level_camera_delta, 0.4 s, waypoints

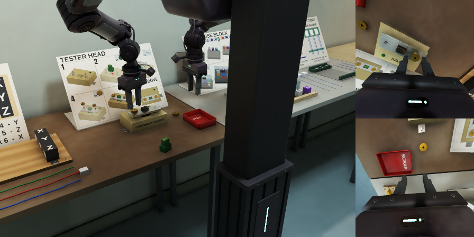R 63 485 1262, 0 100 0, -54 0 84, 42. L -175 499 1150, 0 100 0, -58 0 -82, 36. Base. Camera 602, -1 44 90, 100 1 0

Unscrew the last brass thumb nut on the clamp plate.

R500500500 L498516499500573500500 B500500500
